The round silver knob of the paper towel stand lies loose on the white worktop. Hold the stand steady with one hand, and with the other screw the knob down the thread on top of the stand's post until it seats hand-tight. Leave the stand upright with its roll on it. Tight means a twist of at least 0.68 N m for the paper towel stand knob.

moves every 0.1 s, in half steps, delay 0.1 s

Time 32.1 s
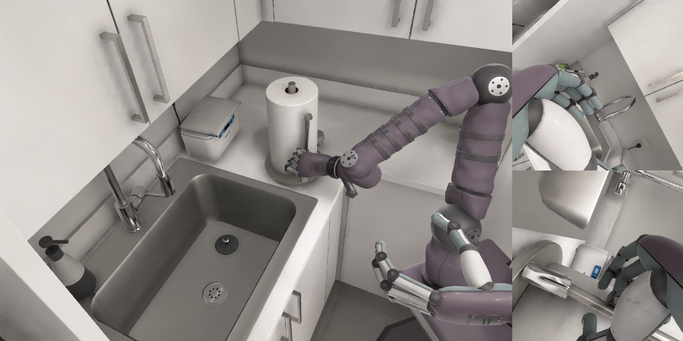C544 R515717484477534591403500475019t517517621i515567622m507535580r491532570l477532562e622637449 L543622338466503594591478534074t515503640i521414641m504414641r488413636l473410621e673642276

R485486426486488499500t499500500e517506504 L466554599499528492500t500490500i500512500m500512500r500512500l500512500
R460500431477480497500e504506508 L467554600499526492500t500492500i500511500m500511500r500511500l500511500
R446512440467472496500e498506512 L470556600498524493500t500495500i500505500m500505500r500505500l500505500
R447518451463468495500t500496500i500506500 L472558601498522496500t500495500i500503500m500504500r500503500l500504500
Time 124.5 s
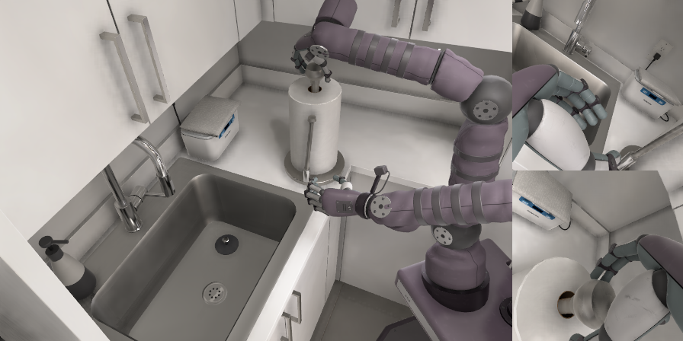C544 R526652502523595521433500574072t515499640i524586641m506586640r491532570l478532563e604626420 L528698440484540591599500517042t515487640i521430641m504430641r487429636l472427620e626632349

Rt500505500i500495500m500495500
hold
Rt500505500i500495500m500495500
Rt500503500i500495500m500495500
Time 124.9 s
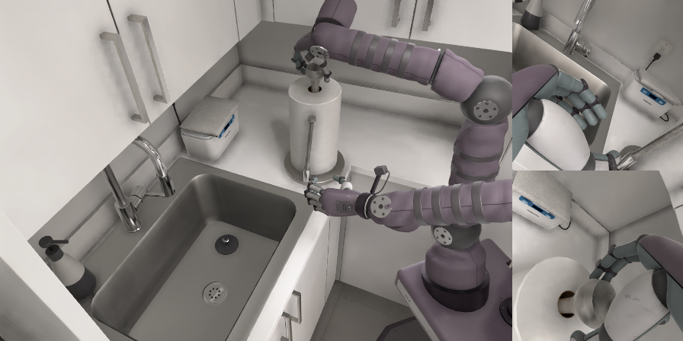C544 R527652502523595521433500574064t515503640i524581641m506581640r491532570l478532563e605626419 L528698440484540591599500517042t515487640i521430641m504430641r487429636l472427620e626632349

Ri500495500m500495500
Rt500502500i500495500m500495500
Rt500503500i500495500m500501500
Ri500495500m500501500
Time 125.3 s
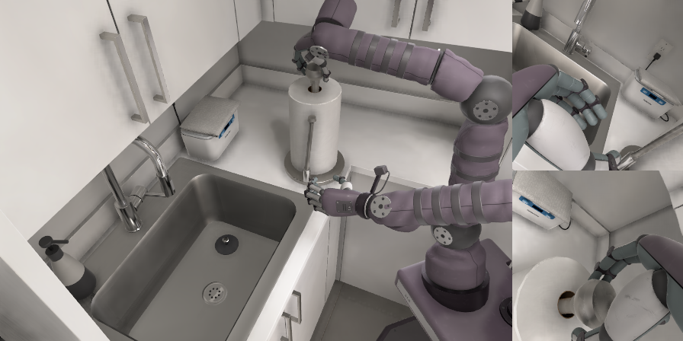C544 R526652502523595521433500574056t515506640i524576641m506577641r491532570l478532563e605626419 L528698440484540591599500517042t515487640i521430641m504430641r487429636l472427620e626632349

Rt499503500i499500500
Rt499503500i500501500
Rt500503500
Rt500503500
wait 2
Rt500502499i499496499m500497499r500500499
Rt501514498i499491498m500491498r500500497l500500497
Rt502525495i498485496m499486496r500500496
Rt502527494i499485496m499486496r500500496l500500497
